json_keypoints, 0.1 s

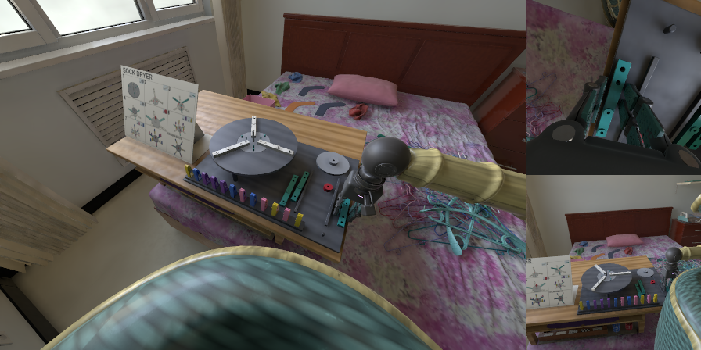R 476 -108 30, 0 1 -100, 9 100 1, 32. Camera 122 28 524, 60 25 -76, 38 -93 0
{"arm": {"points": [475.6, -109.2, 150.2, 473.2, -133.9, 30.0, 478.0, -82.5, 30.4]}}

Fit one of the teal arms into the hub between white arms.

{"arm": {"points": [475.7, -109.5, 150.0, 474.8, -118.5, 29.9, 476.7, -98.6, 30.1]}}
